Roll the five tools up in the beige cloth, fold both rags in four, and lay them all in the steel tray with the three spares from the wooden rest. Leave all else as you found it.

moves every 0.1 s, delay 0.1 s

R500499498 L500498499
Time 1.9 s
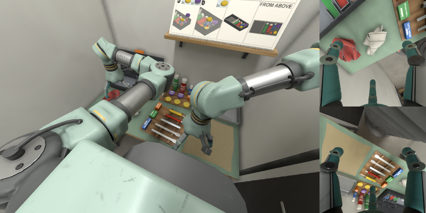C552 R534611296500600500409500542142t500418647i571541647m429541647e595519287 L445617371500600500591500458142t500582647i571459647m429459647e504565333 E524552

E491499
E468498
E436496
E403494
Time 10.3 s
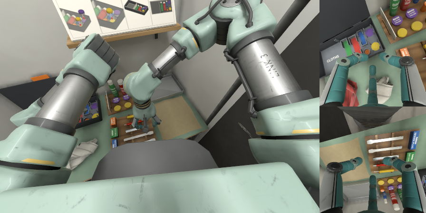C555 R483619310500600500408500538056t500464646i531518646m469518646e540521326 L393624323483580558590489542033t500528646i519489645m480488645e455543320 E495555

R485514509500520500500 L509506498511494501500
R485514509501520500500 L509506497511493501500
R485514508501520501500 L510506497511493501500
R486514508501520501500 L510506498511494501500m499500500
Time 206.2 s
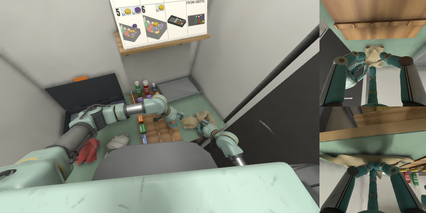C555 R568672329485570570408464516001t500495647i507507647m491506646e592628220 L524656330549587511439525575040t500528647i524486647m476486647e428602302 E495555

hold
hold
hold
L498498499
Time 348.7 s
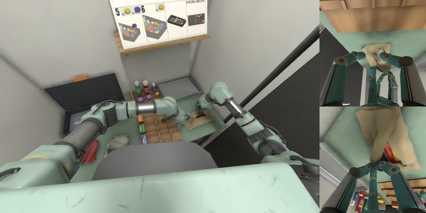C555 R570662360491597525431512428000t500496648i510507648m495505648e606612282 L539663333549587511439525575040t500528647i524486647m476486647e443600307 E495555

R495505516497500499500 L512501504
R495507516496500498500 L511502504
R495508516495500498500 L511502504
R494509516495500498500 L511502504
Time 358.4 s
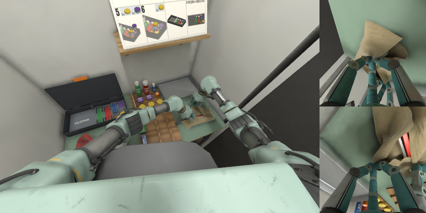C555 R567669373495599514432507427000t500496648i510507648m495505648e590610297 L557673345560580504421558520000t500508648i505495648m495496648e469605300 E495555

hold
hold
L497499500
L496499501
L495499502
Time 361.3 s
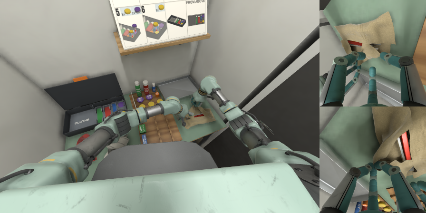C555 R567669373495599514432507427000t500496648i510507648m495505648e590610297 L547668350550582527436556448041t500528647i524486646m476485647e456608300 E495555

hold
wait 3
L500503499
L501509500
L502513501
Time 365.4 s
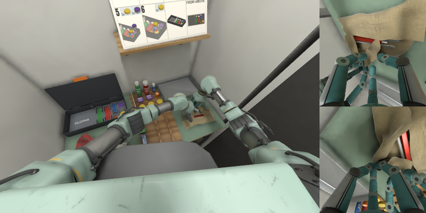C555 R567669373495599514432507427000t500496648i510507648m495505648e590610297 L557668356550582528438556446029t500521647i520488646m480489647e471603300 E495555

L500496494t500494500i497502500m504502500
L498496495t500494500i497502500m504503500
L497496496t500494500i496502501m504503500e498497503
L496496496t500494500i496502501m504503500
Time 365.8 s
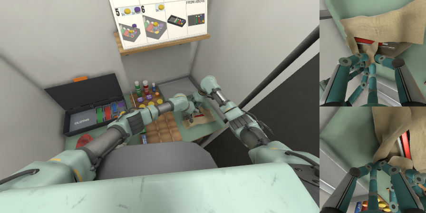C555 R567669373495599514432507427000t500496648i510507648m495505648e590610297 L557668355550582528438556446017t500513647i516490647m485492647e470604300 E495555

L495496496t500494500i496503500m505502500
L495496496t500494500i495503500m505502500
L495497495t500494500i495503500m505502500
L495498495t500494500i495503500m505503500
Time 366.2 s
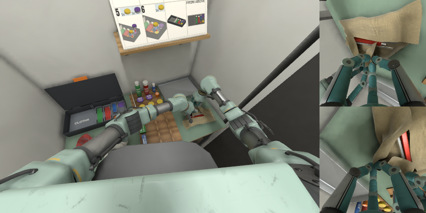C555 R567669373495599514432507427000t500496648i510507648m495505648e590610297 L556667354550582528438556446006t500506647i512493647m489494647e469604301 E495555

L495499495t500494499i494503499m505503499
Li494504499m506504499
Lt500497498i493505498m507505498
L498498498t500495498i496503498m504503498
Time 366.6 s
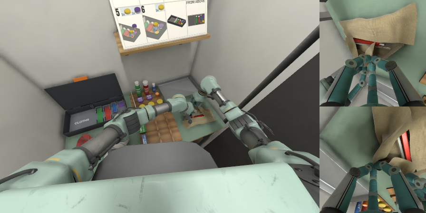C555 R567669373495599514432507427000t500496648i510507648m495505648e590610297 L555667354550582528438556446003t500505649i510494649m491494649e467604301 E495555

Lt500486493i486508491m514509491
Lt500478487i477513483m523514483
Lt500474483i471518476m529518476
hold
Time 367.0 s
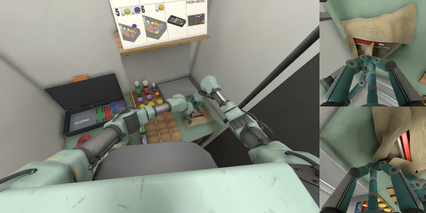C555 R567669373495599514432507427000t500496648i510507648m495505648e590610297 L555667354550582528438556446000t500503648i508493648m494494647e466605301 E495555

Li472518477
hold
Lm526518478
hold
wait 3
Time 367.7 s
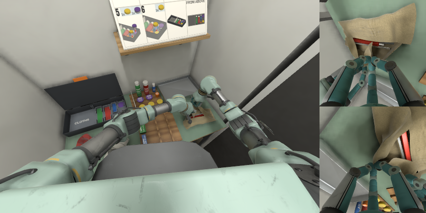C555 R567669373495599514432507427000t500496648i510507648m495505648e590610297 L555667354550582528438557446000t500503648i508492648m494494647e466605301 E495555

hold
hold
hold
hold
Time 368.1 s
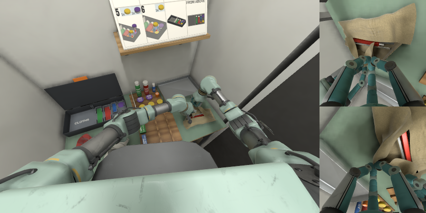C555 R567669373495599514432507427000t500496648i510507648m495505648e590610297 L555667354550582528438556446000t500502647i508492648m494493648e466605301 E495555

hold
hold
hold
Lm526519477
hold
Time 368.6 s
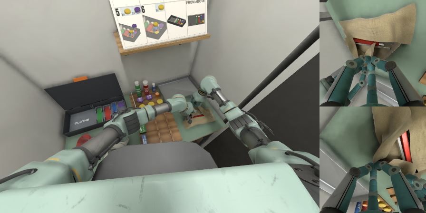C555 R567669373495599514432507427000t500496648i510507648m495505648e590610297 L555667354550582528438556446000t500502647i508493648m494493648e466605301 E495555

hold
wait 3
R500493495 L496497497
R502487491 L493496496
R503483488 L490495496
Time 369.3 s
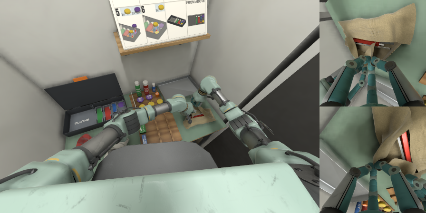C555 R567669373495599514432507427000t500496648i510507648m495505648e590610297 L555667353550582528438556446000t500502647i508493648m495493647e466605301 E495555

R504481487 L489495495
R504482485 L488494494
R505484484501500500500 L488494493
R504486483502500501500 L487494493
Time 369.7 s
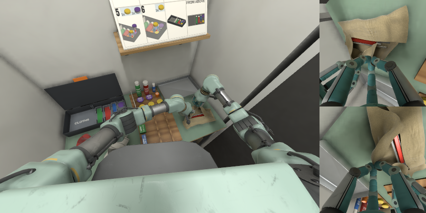C555 R568663369495599514432507427000t500496648i510507648m495505648e596610294 L551666352550582528438556446000t500502647i508493648m495493647e460606301 E495555

R505487482503500501500 L487494492
R505488481503500501500 L488494491
R506490480503500501500 L489495489
R506492479e515502483 L490495488
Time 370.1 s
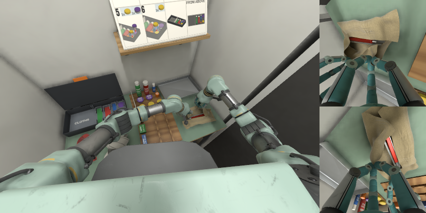C555 R570659363494598517432509428000t500496648i510507648m495505648e603610288 L548665350550582528438557446000t500503648i508495647m496493647e455607301 E495555

R506493479503500501500e514503482 L491496488499500500500
R506495479503500501500 L493497488
R506497479504500501500 L494498488
R507499479504500501500 L496499488
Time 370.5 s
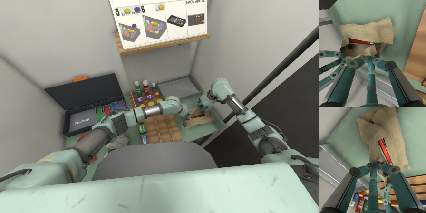C555 R572657357493598521431510428000t500496648i510507648m495505648e608610281 L545664347550582528438556445000t500503648i507495647m495492647e451609300 E495555

R506500478504500502500 L496499488
R506502479504500502500 L498500488
R505504481504500502500 L499502488
R505506482504500501500 L500503488
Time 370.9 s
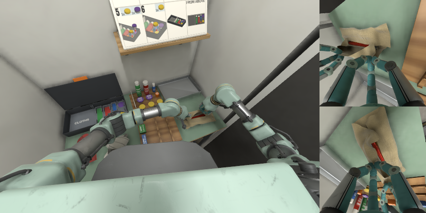C555 R574658351491596525431512428000t500496648i510507648m495505648e612610275 L544664344550582528438556445000t500503648i507495647m495492647e450610300 E495555

R505505484504500501500 L500503489
R503503488 L500501491
hold
hold
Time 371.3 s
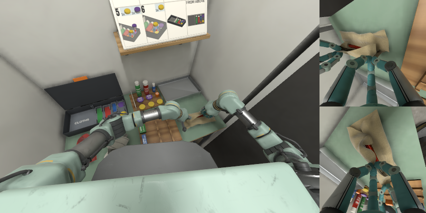C555 R576660346490595529431514429000t500496648i510507648m495505648e615611267 L545665340550582527438556445000t500503648i507495647m495492647e450612298 E495555

hold
hold
hold
R499500498502504499500t500525483i471482477m528482476
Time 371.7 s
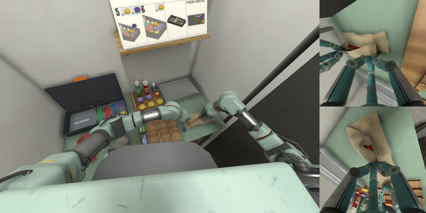C555 R576660346490595529431514429000t500496648i510507648m495505648e616611267 L545666340550582527438556445000t500503648i507495647m495492647e450612298 E495555

R498502499503507498500t500514489i480488484m518488484
R499503502504510497500t500492497i499499495m497500495e489512498
R499504505504511496500t500479499i513507498m481509498
R501504508504512496500t500479500i516509500m478511500
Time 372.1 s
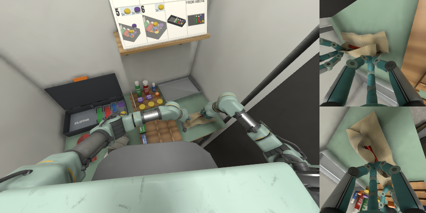C555 R576661346493595532427517434000t500494647i510506647m495504646e614613266 L545666340550582527438556445000t500503648i507495647m495492647e450612298 E495555

R502505509504511496500t500480500i517510501m479512501
R504506510505511496500t500491500i508505501m491505501
R505507510505511495500i502501500
R506507509505512495500
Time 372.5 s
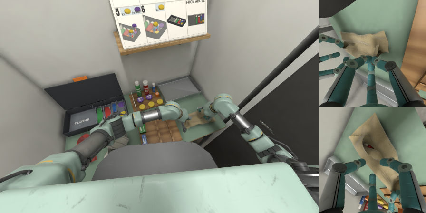C555 R577663350502593536420523444043t500471646i525515646m474515646e610616267 L545665340550582527438556445000t500503648i507495647m495492647e450612298 E495555

R506506509504512496500m501500500
R507506509504511496500t500501500m501500500
R507505509504511496500
R507505509505511496500
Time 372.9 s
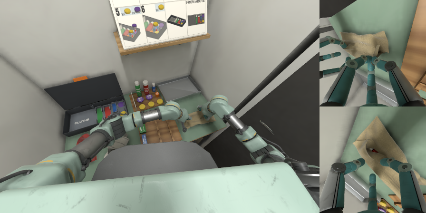C555 R580666353511591540415530457043t500470647i525515646m474515646e606619268 L545665340550582528438556445000t500503648i507495647m495492647e450612298 E495555

R508504508505511496500
R507504506505511496500
R507503504504511496500
R504501502503508497500
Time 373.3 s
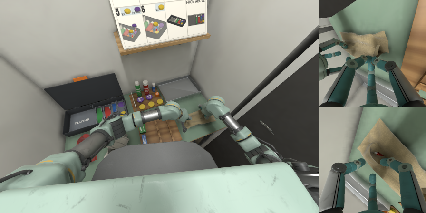C555 R583668356520588543412535469042t500471647i525515646m475515646e602622268 L545665340550582527438556445000t500503648i507495647m495492647e450612298 E495555

hold
hold
hold
hold
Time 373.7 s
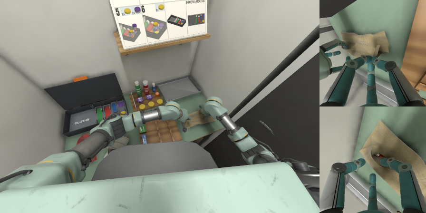C555 R584668357526586543411538476042t500471647i525515646m475515646e600623268 L545665340550582527438556445000t500503648i507495647m495492647e450612298 E495555

R500498498499507503500t500502499i498499499m502499499
R502497498499514506500t500508498i491495497m508495497
R503496498498519508500t500503499i497498499m502498499
R503496498498521509500t500507498i491495497m509495497
R503495498498522509500t500497501i503502502m497502502
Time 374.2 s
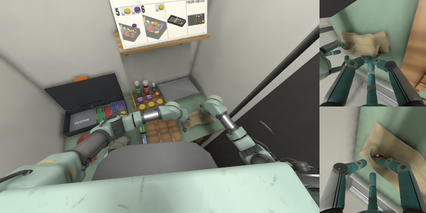C555 R585668357526589538406532489031t500476645i520512645m479512645e597625270 L545665340550582527438556445000t500503648i507495647m495492647e450612298 E495555

R503495497498522510500i504502502m497502502e480507508
R504495497498522509500
R503496497498522509500
R503496498498522509500
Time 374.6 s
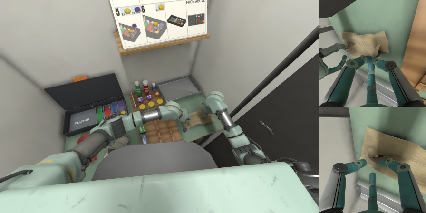C555 R587667356524592530403521513036t500474646i523513646m477513646e591627272 L545665340550582528438556445000t500503648i507495647m495492647e450612298 E495555

R503496498498522510500
R504495498498522510500
R504496497498522509500
R504495497498522509500
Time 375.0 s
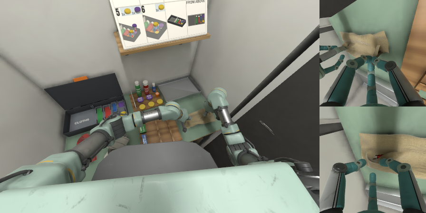C555 R588667355521595523407512534037t500474646i523513646m477513646e587628274 L545666340550582527438556445000t500503648i507495647m495492647e450612298 E495555

R504496497498521509500
R504496497498521509500
R503496498498520509500
R502496498499515506500
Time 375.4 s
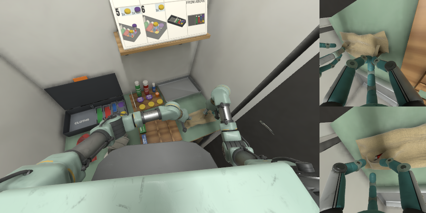C555 R589666354514598515418503558037t500474646i523513646m477513646e581628278 L545666340550582527438556445000t500503648i507495647m495492647e450612298 E495555

hold
R500498498500503501500
hold
R499498499
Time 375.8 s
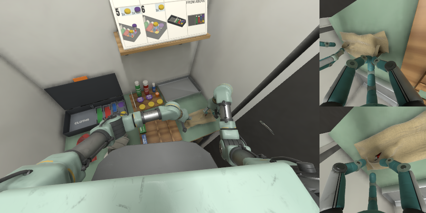C555 R590666354512598513425500566037t500474646i523513646m477513646e580628279 L545666340550582527438556445000t500503648i507495647m495492647e450612298 E495555

hold
R501500498500500500500t500502499i497499499m503498499
R504504497t500507497i490494496m509494496
R508507496t500502500i496498499m504498499
R509509496t500507498i490494496m510495496
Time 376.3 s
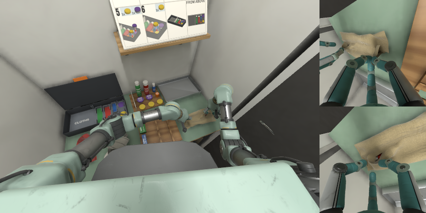C555 R591667354512598513425500566025t500478645i517510644m482510644e581628278 L545666340550582527438556445000t500503648i507495647m495492647e450612298 E495555

R508510496t500498501i501500501m499501501
R505510497t500497501i505503502m495503502
R502509498t500495502i507504503
R500508499
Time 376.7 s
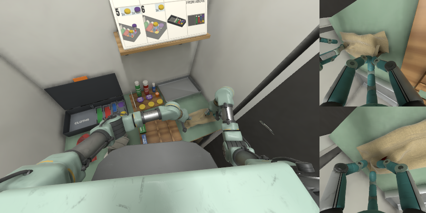C555 R593671353512598513425500566028t500476646i518511645m481511645e583628277 L545666340550582527438556445000t500503648i507495647m495492647e450612298 E495555

R499507499t500503501i497499501m502498501
R499504499t500504500i497498500
R498503500t500505500i496498500
Rt500505500i496497500m504498500
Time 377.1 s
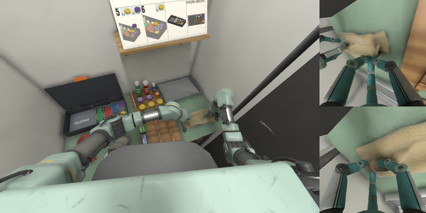C555 R593673353512598513425500566027t500478647i518511647m481511647e584628276 L545666340550582527438556445000t500503648i507495647m495492647e450612298 E495555

R498501500t500505500i496498500m505498500
R498501500t500505500i496498500m505498500
R498501500t500505500i496498500m505497500
R498501500t500505500i496497500m505497500
